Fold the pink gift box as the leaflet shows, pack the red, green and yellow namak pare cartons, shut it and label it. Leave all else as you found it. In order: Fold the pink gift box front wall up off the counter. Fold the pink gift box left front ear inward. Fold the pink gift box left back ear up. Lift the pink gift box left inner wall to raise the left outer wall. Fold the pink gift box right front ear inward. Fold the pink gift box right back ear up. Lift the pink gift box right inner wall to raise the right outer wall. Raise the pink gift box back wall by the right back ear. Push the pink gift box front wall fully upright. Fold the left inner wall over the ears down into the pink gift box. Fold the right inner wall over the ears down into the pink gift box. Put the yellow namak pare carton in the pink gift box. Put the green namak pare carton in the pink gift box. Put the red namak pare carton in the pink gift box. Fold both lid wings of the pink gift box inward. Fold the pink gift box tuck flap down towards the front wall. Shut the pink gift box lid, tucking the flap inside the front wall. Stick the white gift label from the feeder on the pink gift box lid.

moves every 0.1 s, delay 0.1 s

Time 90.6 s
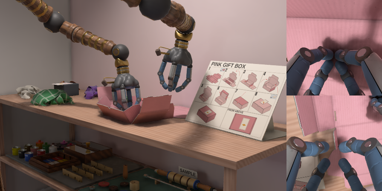C509 R534558682482598501526503597036t500472678i527500678m500527678r473500678e511474582 L485588699515597479403518516012t500515678i516500679m500484679r483500678e387483756

R500528507497494495500 Lr465496511
R499528504
R497529502
R496529501
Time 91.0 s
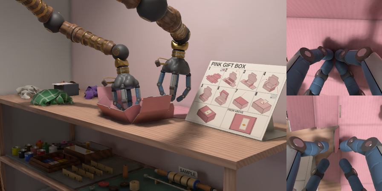C509 R535570684487599496518507598037t500472679i529500678m500528679r472500679e508475592 L485588699515597479403518516012t500515678i516500679m500484679r483500678e386483756

R495527501
R495524501t500502500i498500500m500498500r502500500e493508508
R497518501t500505500i496500500m500495500r504500500e495504507 Lr466496511
R498512501
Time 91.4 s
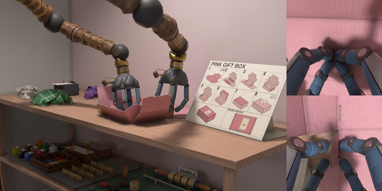C509 R533581685488599496518506598036t500472679i528500679m500528679r472500679e505480595 L485588699515597479403519516012t500515678i516500679m500484679r483500678e386483756

R498507500t500505500i496500500m500495500r505500500
Rt500505500i496500500m500495500r505500500
Rt500505500i496500500m500495500r505500500
Rt500505500i495500500m500495500r505500500
